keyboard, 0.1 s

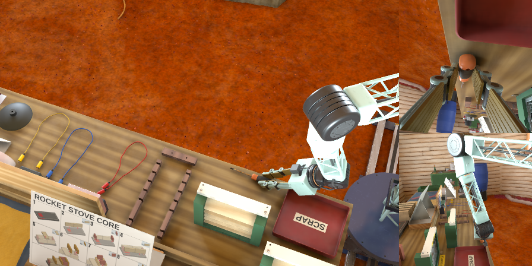R 272 1791 949, -64 71 31, -44 0 -90, 30. Base. Camera 1822, 0 84 55, 100 0 0

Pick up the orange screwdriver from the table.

> x10
